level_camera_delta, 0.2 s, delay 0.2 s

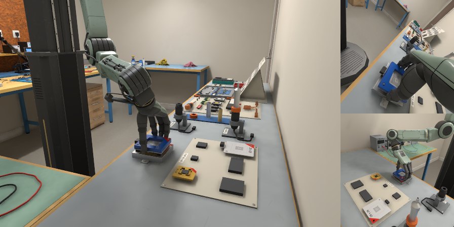R -67 336 761, 2 100 -1, 34 0 94, 93, tips 19 2 149, 27 115 152, 6 114 149, -16 115 145. Base. Camera 381, 0 30 96, 100 0 0

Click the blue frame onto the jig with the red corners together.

R500503500500500500485t502559489i500472501m500479498r500489501 B500500500
